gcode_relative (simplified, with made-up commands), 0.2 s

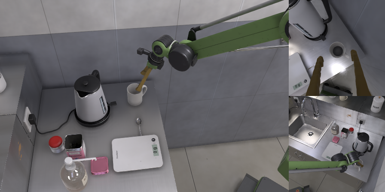R 125 -896 165, 15 -34 -93, -90 -43 2, 96. Camera 875 -326 1145, -53 -39 -76, -61 80 2

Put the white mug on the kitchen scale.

G91 G1 X4.5 Y-10.3 Z-18.7 A0.2 B-0.8 C-0.4 S96.0
